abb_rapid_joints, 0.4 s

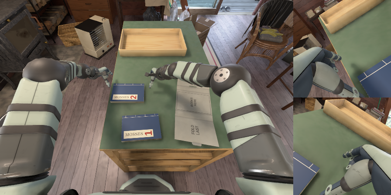R joints 100 4 38 60 14 -2 -8, 679 -19 870, 1 37 -93, 100 0 1, 60, tips 13 -11 103, 13 88 104, 5 37 63, -8 34 56. L joints 105 4 -18 61 -35 -2 20, 679 215 876, 1 -37 -93, -100 -1 0, 60, tips 13 11 103, 13 -88 104, 5 -37 63, -9 -33 55. Torso joints 735. Base. Head 0 54. Camera 129 1 1458, 58 0 -81, 0 -100 0
T_ROB_R: MoveAbsJ [100.1,4.1,37.8,60.3,14.3,-1.9,-7.9], vmax, fine, tool0;
T_ROB_R: g_MoveTo 60.2;
T_ROB_R: Set_thumb [12.7,-10.6,103.2];
T_ROB_R: Set_index [12.9,87.6,104.3];
T_ROB_R: Set_middle [5.1,36.8,62.7];
T_ROB_R: Set_ring [-8.4,33.8,55.8];
T_ROB_L: MoveAbsJ [105.4,4.4,-18.3,60.8,-35.3,-1.7,19.9], vmax, fine, tool0;
T_ROB_L: g_MoveTo 60.2;
T_ROB_L: Set_thumb [12.7,10.6,103.2];
T_ROB_L: Set_index [12.9,-87.6,104.3];
T_ROB_L: Set_middle [5.0,-36.9,62.6];
T_ROB_L: Set_ring [-8.6,-33.4,55.5];
Set_torso [735.2];
Set_base [0.0,0.0,0.0];
Set_head [0.1,54.1];

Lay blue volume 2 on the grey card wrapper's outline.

T_ROB_R: MoveAbsJ [101.9,5.2,38.1,65.5,15.2,1.2,-6.7], vmax, fine, tool0;
T_ROB_R: Set_thumb [12.5,-10.3,103.3];
T_ROB_R: Set_index [13.5,89.0,104.3];
T_ROB_R: Set_middle [4.9,37.1,63.4];
T_ROB_R: Set_ring [-8.4,33.9,55.8];
T_ROB_L: MoveAbsJ [107.5,4.0,-19.2,65.8,-36.1,0.7,18.2], vmax, fine, tool0;
T_ROB_L: g_MoveTo 60.3;
T_ROB_L: Set_thumb [12.6,10.3,103.3];
T_ROB_L: Set_index [13.2,-89.0,104.2];
T_ROB_L: Set_middle [5.1,-37.0,63.4];
T_ROB_L: Set_ring [-8.6,-33.4,56.3];
Set_base [0.0,0.1,0.0];
